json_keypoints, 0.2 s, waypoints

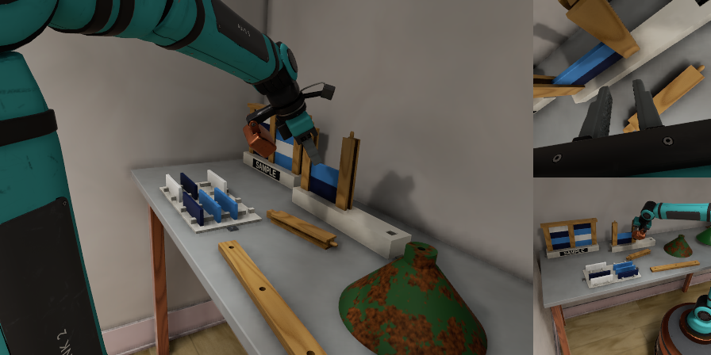R 637 68 180, 51 -21 -84, -65 -73 -21, 26. Base. Camera -67 -318 371, 77 57 -30, 60 -80 5
{"arm": {"points": [576.4, 93.3, 279.8, 652.3, 84.8, 184.5, 622.3, 51.3, 174.7]}, "base": [0.0, 0.0, 0.000]}

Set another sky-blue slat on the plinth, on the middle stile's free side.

{"arm": {"points": [564.1, 116.5, 272.5, 628.5, 118.8, 168.7, 590.7, 96.4, 154.9]}, "base": [0.1, 0.1, 0.000]}
